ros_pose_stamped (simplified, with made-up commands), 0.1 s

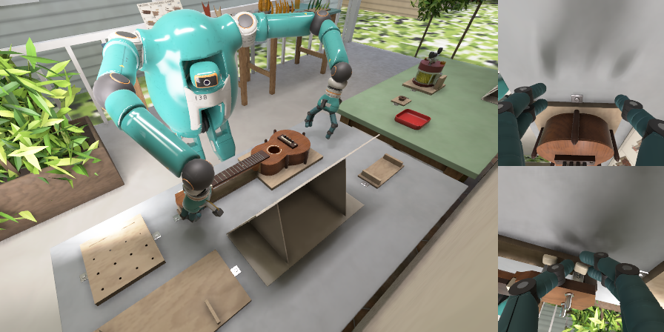R 523 -255 48, -35 -4 -94, 40 -91 -12, 12, tips 0 -18 145, 12 6 147, -12 16 147. L 426 344 57, 1 -28 -96, 100 5 -1, 89, tips 0 54 145, 12 -53 147, -12 -53 147. Base. Camera 995 -347 646, -63 38 -68, 54 84 -3
right_pose: {position: {x: 0.5230, y: -0.2550, z: 0.0476}, orientation: {x: -0.960, y: -0.214, z: 0.178, w: 0.020}}
right_gripper: {position: 0.0119}
right_thumb: {thumb_x: 0.0000, thumb_y: -0.0179, thumb_z: 0.1453}
right_index: {index_x: 0.0115, index_y: 0.0064, index_z: 0.1465}
right_middle: {middle_x: -0.0115, middle_y: 0.0158, middle_z: 0.1469}
left_pose: {position: {x: 0.4265, y: 0.3438, z: 0.0565}, orientation: {x: 0.682, y: 0.717, z: -0.102, w: 0.101}}
left_gripper: {position: 0.0895}
left_thumb: {thumb_x: 0.0000, thumb_y: 0.0538, thumb_z: 0.1453}
left_index: {index_x: 0.0115, index_y: -0.0529, index_z: 0.1467}
left_middle: {middle_x: -0.0115, middle_y: -0.0526, middle_z: 0.1466}
base: {forward: 0.0000, left: 0.0000, turn_left: 0.000}

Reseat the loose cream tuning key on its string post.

right_pose: {position: {x: 0.5230, y: -0.2549, z: 0.0476}, orientation: {x: -0.960, y: -0.214, z: 0.178, w: 0.020}}
right_gripper: {position: 0.0000}
right_thumb: {thumb_x: 0.0000, thumb_y: -0.0119, thumb_z: 0.1433}
right_index: {index_x: 0.0115, index_y: 0.0044, index_z: 0.1445}
right_middle: {middle_x: -0.0115, middle_y: 0.0108, middle_z: 0.1449}
left_gripper: {position: 0.0893}
left_index: {index_x: 0.0115, index_y: -0.0529, index_z: 0.1469}
left_middle: {middle_x: -0.0115, middle_y: -0.0530, middle_z: 0.1468}
base: {forward: 0.0000, left: -0.0001, turn_left: 0.000}
